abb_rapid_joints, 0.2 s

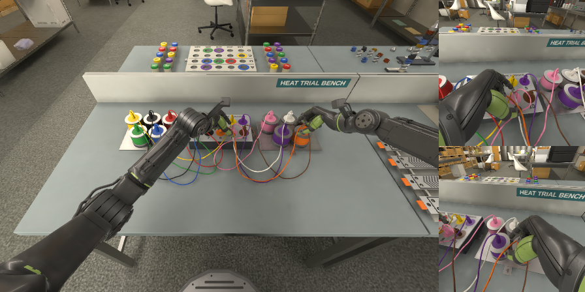R joints 70 59 -88 79 105 -23 22, 598 -283 96, 10 60 -79, 99 -10 4, 16, tips 15 25 124, 15 69 126, 6 43 73, -10 40 65, -22 39 59. L joints 42 8 -42 81 23 -57 66, 606 -41 87, 11 -62 -78, -99 -17 0, 30, tips 15 -16 124, 15 -79 125, 6 -43 72, -10 -40 66, -21 -39 59. Torso joints 427. Base. Head 0 50. Camera 95 -1 592, 64 0 -77, 0 -100 0
T_ROB_R: MoveAbsJ [70.1,59.4,-88.3,79.4,105.3,-22.5,22.2], vmax, fine, tool0;
T_ROB_R: g_MoveTo 15.8;
T_ROB_R: Set_thumb [14.8,25.2,124.3];
T_ROB_R: Set_index [15.4,68.7,125.7];
T_ROB_R: Set_middle [6.3,43.3,72.9];
T_ROB_R: Set_ring [-10.0,40.3,65.4];
T_ROB_R: Set_little [-21.6,38.6,59.0];
T_ROB_L: MoveAbsJ [41.6,8.4,-41.9,80.6,23.0,-56.8,66.2], vmax, fine, tool0;
T_ROB_L: g_MoveTo 30.1;
T_ROB_L: Set_thumb [15.0,-15.9,124.4];
T_ROB_L: Set_index [15.0,-78.7,125.3];
T_ROB_L: Set_middle [6.4,-43.4,72.4];
T_ROB_L: Set_ring [-9.5,-40.2,66.1];
T_ROB_L: Set_little [-21.0,-39.3,59.3];
Set_torso [426.7];
Set_base [0.0,0.0,0.0];
Set_head [0.0,50.0];

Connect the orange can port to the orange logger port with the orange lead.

T_ROB_R: MoveAbsJ [67.8,58.0,-89.1,77.2,109.4,-21.2,17.7], vmax, fine, tool0;
T_ROB_R: Set_thumb [14.5,25.4,124.1];
T_ROB_R: Set_index [15.3,68.4,125.7];
T_ROB_R: Set_middle [6.3,43.5,76.8];
T_ROB_R: Set_ring [-10.1,40.3,66.1];
T_ROB_R: Set_little [-21.4,39.4,59.4];
T_ROB_L: MoveAbsJ [40.0,8.2,-42.4,78.0,23.0,-54.3,65.7], vmax, fine, tool0;
T_ROB_L: g_MoveTo 29.1;
T_ROB_L: Set_thumb [15.2,-16.0,124.4];
T_ROB_L: Set_index [15.5,-77.6,125.3];
T_ROB_L: Set_middle [5.7,-43.9,74.6];
T_ROB_L: Set_ring [-9.6,-40.4,65.6];
T_ROB_L: Set_little [-20.7,-39.3,59.2];
Set_torso [425.8];
Set_base [0.0,-0.1,0.0];
